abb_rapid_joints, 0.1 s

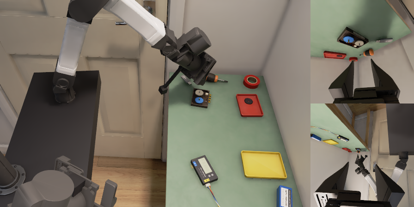R joints 40 -51 147 26 74 -10, 222 -113 993, 44 73 -52, -86 52 0, 75. L joints -1 23 112 3 111 22, 526 355 866, 61 37 -70, -52 85 -1, 48. Camera 326 -362 1556, 4 66 -75, 100 -6 1
T_ROB_R: MoveAbsJ [39.6,-50.6,147.1,26.4,73.5,-10.2], vmax, fine, tool0;
T_ROB_R: g_MoveTo 75.0;
T_ROB_L: MoveAbsJ [-1.3,23.1,111.9,3.5,110.7,22.4], vmax, fine, tool0;
T_ROB_L: g_MoveTo 48.4;

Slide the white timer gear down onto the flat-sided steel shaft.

T_ROB_L: MoveAbsJ [-0.7,18.7,115.6,3.0,111.7,22.2], vmax, fine, tool0;
